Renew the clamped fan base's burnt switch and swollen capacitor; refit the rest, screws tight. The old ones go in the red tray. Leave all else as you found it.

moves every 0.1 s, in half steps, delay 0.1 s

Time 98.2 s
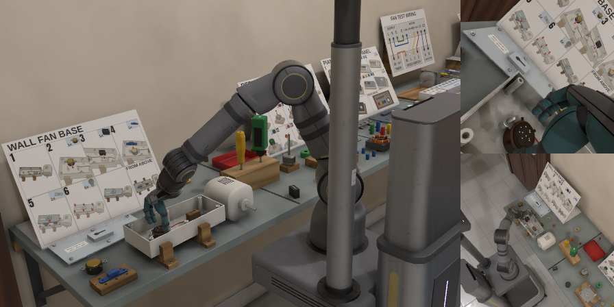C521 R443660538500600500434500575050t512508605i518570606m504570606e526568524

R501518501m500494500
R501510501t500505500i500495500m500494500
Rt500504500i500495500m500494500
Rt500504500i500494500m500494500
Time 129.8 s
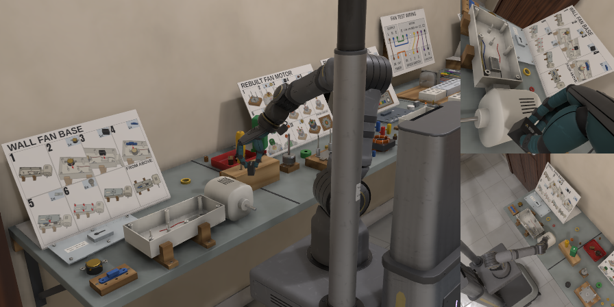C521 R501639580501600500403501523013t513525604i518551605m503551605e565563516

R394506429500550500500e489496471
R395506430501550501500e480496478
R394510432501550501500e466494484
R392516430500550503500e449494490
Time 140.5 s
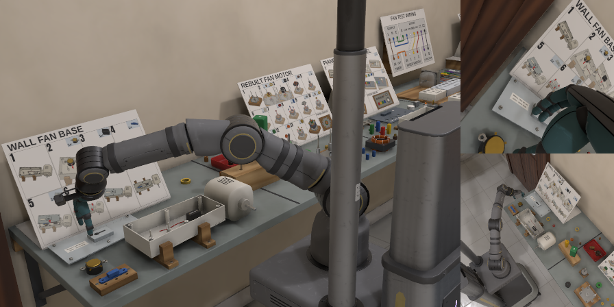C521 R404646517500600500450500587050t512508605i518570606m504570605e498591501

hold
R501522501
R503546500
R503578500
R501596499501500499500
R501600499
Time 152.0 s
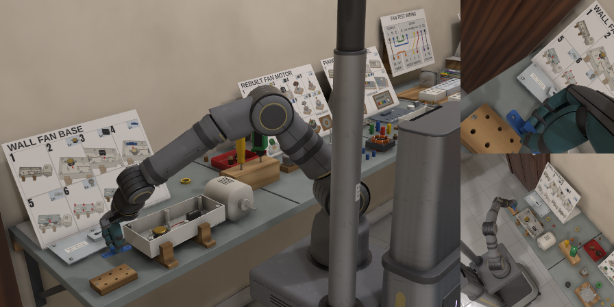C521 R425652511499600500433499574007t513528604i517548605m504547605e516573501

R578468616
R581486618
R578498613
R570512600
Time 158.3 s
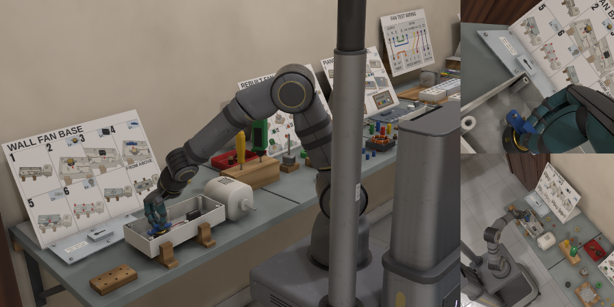C521 R443659538503600502426500567011t514526604i518551605m504549606e527567509

R501480501t500496500i500505500m500506500
R499464501t499498500i500503500m500504500
R485450507t499493500i500508500m500509499
R465444514499502501500t499489500i500512500m500512499
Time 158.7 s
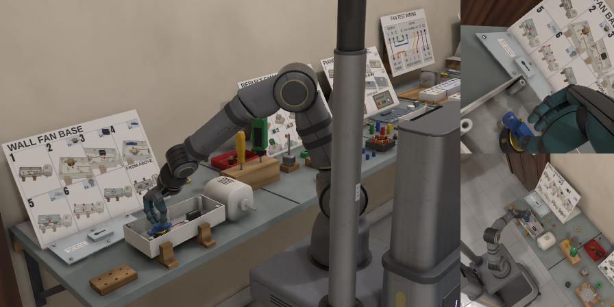C521 R443655538503600502426500567020t513523604i518555605m504555606e529566509

R433456527499504501500t500484500i500516500m500516500
R407474536499506501500t500488500
R388490542499506501500
R379500545497506503500
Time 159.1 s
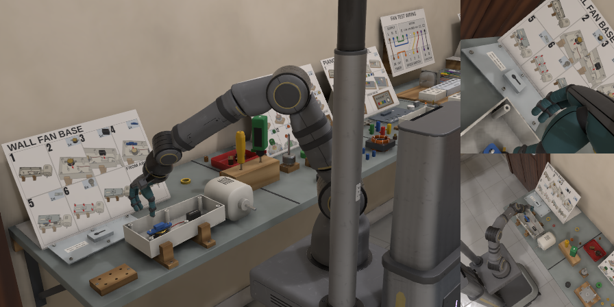C521 R431649543502600502427501569049t513509604i518570605m504570605e521570511

R377510545499506504500
R379522545499506504500
R388540542499506504500
R400552538
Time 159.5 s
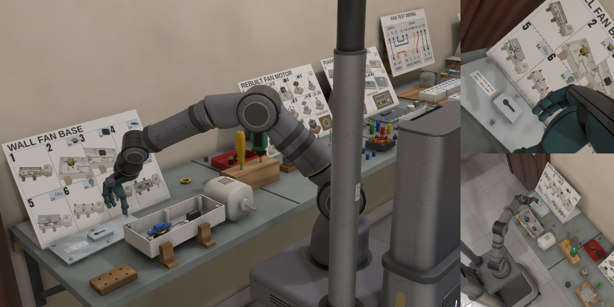C521 R412652549502600500430501571051t513508604i518571605m504571605e505583516

R421554530499504504500
R444548524
R466532515
hold
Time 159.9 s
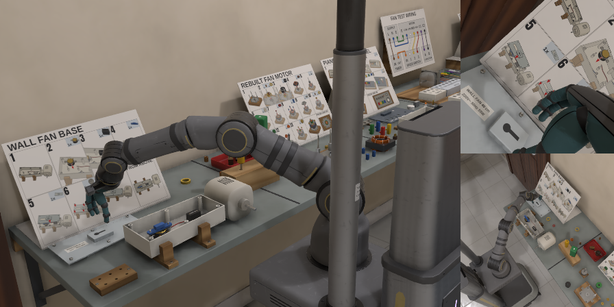C521 R401659553501600500431501572051t513508604i518571605m504571605e496596519

hold
hold
hold
R501514501
R500528500500502500500
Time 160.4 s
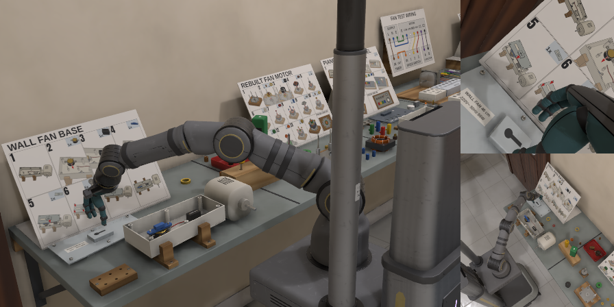C521 R400660553500600500431500572051t513508604i518571605m504571605e496597519

R500542500
R499546501
R500546503
R501542501t500504500i499497500m500497500
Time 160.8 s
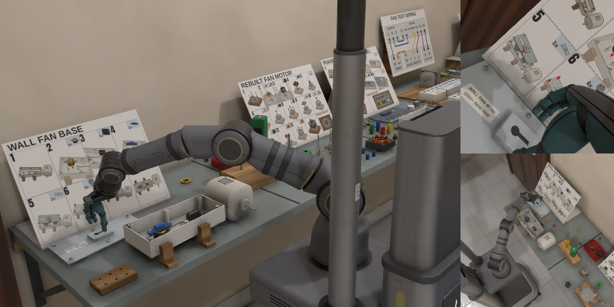C521 R400666553500600500431500573051t513508604i518571605m504571605e494600519

R501530501t500506500i499494500m500495500
R501520501m500495500
Rt500505500i500495500m500495500
Rt500504500i500495500m500495500
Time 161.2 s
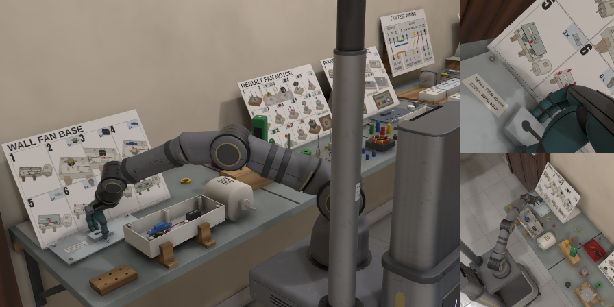C521 R400671553500600500432500573041t513512604i517566605m504566606e493602519

Rt499500500i500495500m500494500
Rt500499500i500498500m500495500
Rt500504500i500498500m500499500
Rt501515498i500494499m500498499
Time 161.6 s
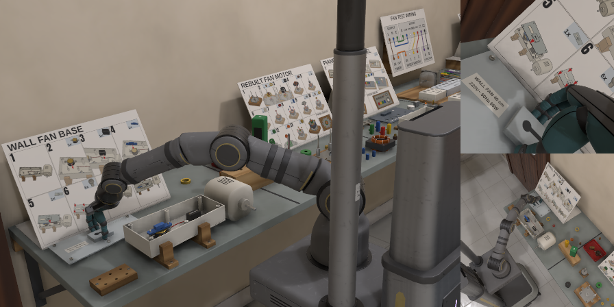C521 R400672553500600500432500573038t513512605i517562605m504562606e493602519

Rt502523495i500489497m500496498
Rt502523495i500488497m500494498
R501496501t502523495i500486497m500491498
R501480501
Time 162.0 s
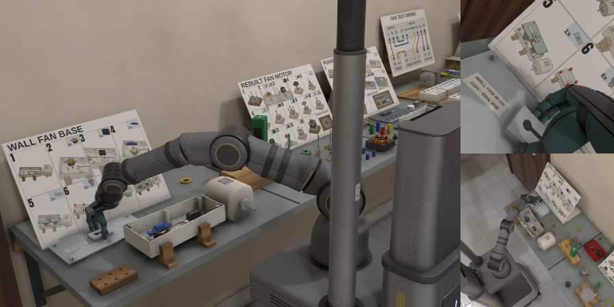C521 R400672553500600500432500573035t513515604i518562605m504563605e493602519

R501460501
R506428500
R514406500
R541396495
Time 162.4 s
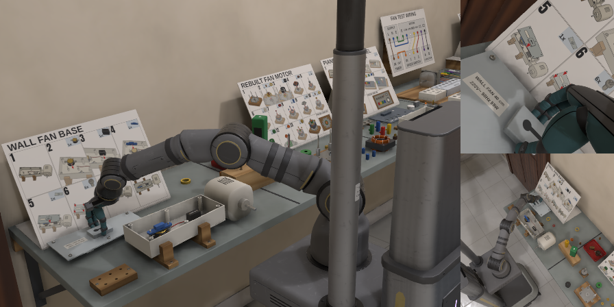C521 R400666553500600500431500573034t513515605i518562605m503562606e495598519

R572400491500502500500
R603418488
R624438486
R635460485
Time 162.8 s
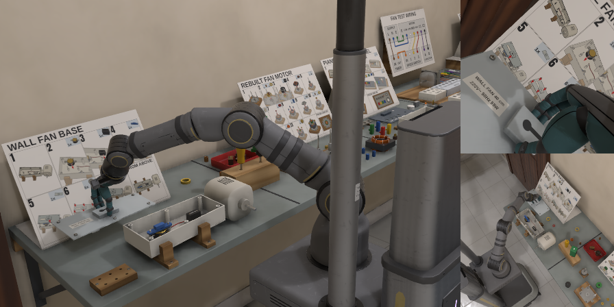C521 R411651552499600500432499573034t513515605i518562605m503562606e507581516

R641478485
R645490484499502499500
R645498484
R640500484
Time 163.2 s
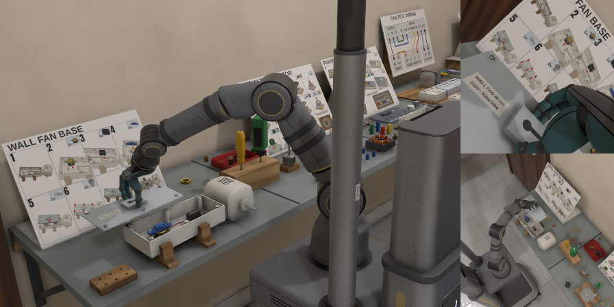C521 R432647550499600500432499574034t513515605i518562605m503562606e524568512

R630506486500502497500
R599518489
R568528493
R537526496
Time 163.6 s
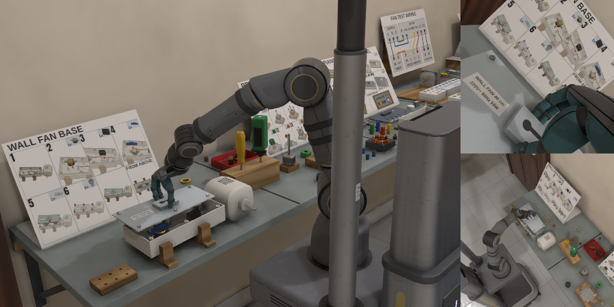C521 R451648547499600500433499574034t513515605i518562605m503562606e537563510

hold
hold
R501502501
hold
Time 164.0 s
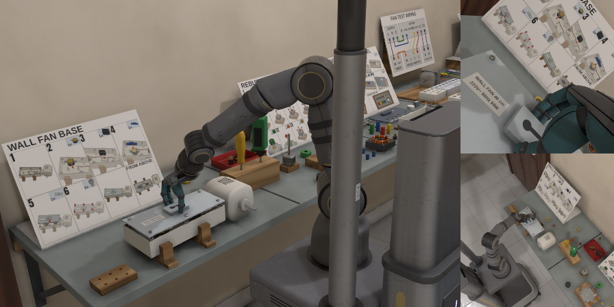C521 R454651547500600500433500574034t513515605i518562605m503562606e538563510

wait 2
R500498503
R499500504
hold
R500502503
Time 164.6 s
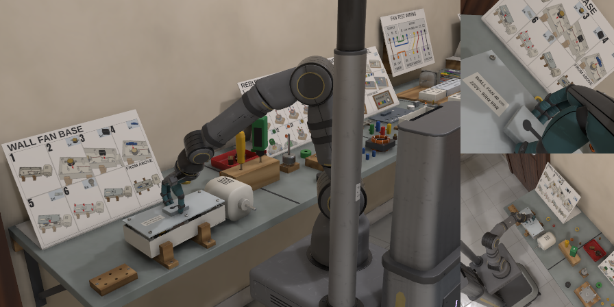C521 R454651547500600500433500574034t513515605i518562605m503562606e537563510

R500506503
R501510501
R501512501
R501512501
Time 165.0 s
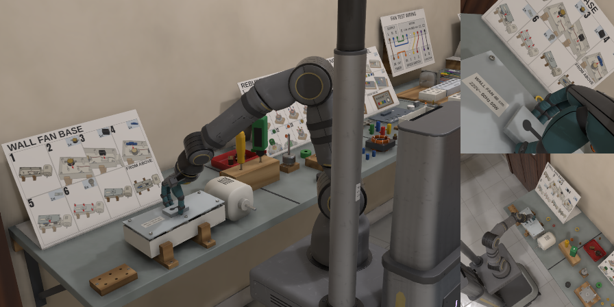C521 R454653547500600500433500574034t513515605i518562605m503562606e536564510

R501512501
R501514501
hold
R501498501
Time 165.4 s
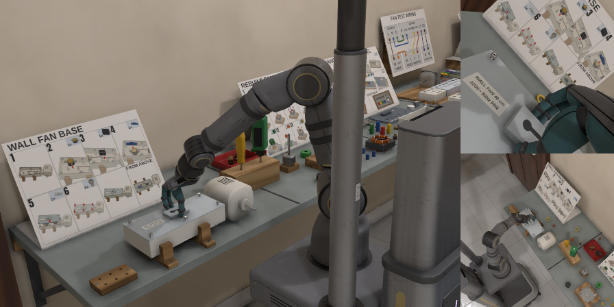C521 R454654547500600500433500574034t513515605i518562605m503562605e535564510

hold
hold
hold
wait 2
Rt501521495i499486497
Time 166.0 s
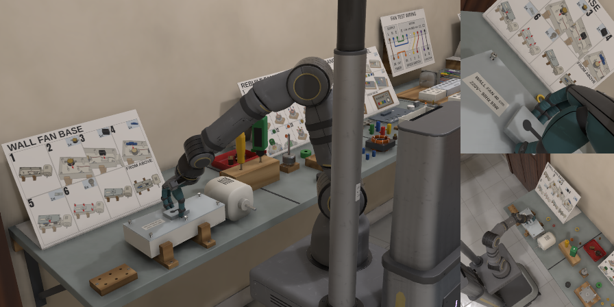C521 R454654547500600500433500574037t513513605i518563605m503563605e536564510

R499502501t500510498i499493499m500496499
Rt500499500i500501500m500501500
hold
R501500501t500499500i501502500m500502500
R501498501t500499500i500502500m500503500
R501494501t500497500i500503500m500504500
R500478503t500495500i500506500m500507500
R502460504499500501500t500498500i500503500m500503500
R509438517493498504500t500494500i500507500m500506500
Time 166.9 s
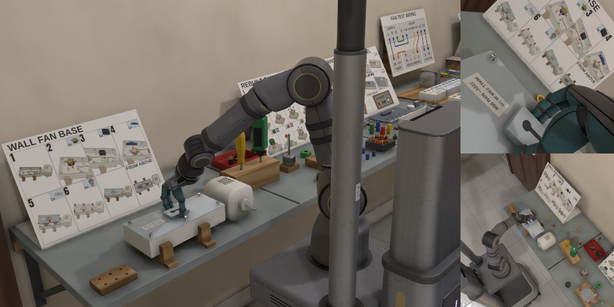C521 R454653547500600500433500574046t513510605i518568605m503569605e537563510

R518426534487496507500t500490500i500510500m500510500
R530420559478494512500t500490500i500511500m500510500
R540422580469492515500
R543424591464490518500
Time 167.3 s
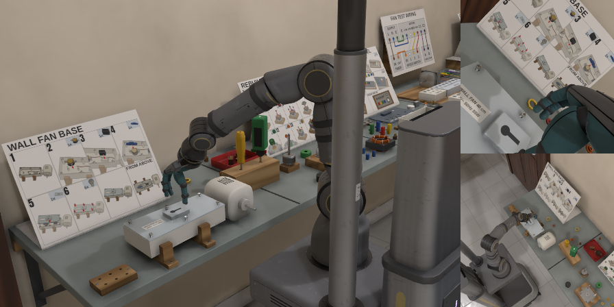C521 R456642552497600493432503573065t513501605i518578606m503578606e544562510

R543428594461488518500
R542426592459486519500
R542426595458486521500
R543424597457486522500
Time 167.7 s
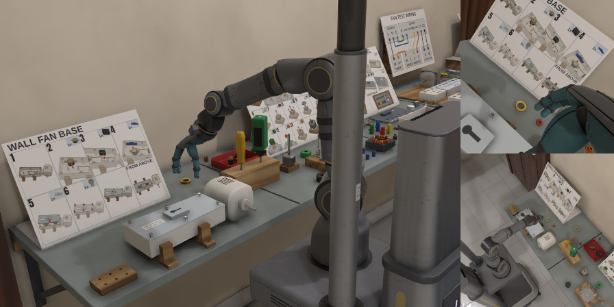C521 R463631566489595472428512568068t513499605i518580605m503579605e544562513

R545424598457486522500
R546424599457486519500
R546428597459486517500
R540438585464488512500
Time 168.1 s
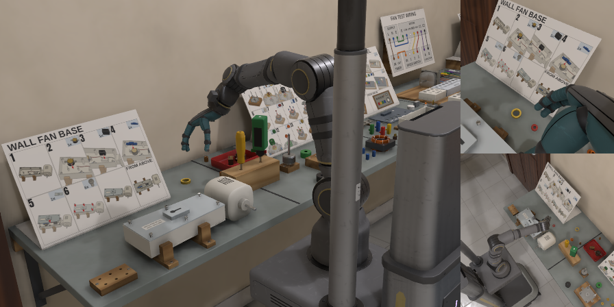C521 R470619580482585450421518559068t513499605i518580605m503579605e536566524

R533452567472490509500
R521472542480494506500
R510486521
hold
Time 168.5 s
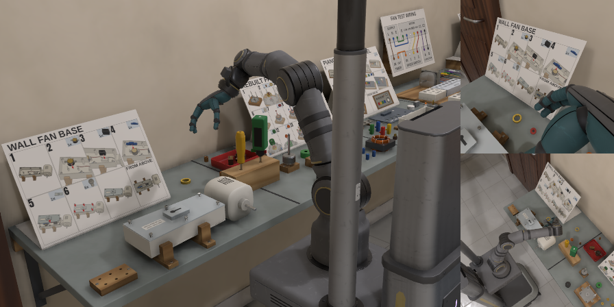C521 R474611590481575437417522552068t513499605i518580605m503579605e532571534

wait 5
R500500500
hold
hold
R500500500 B501497500
B502487500
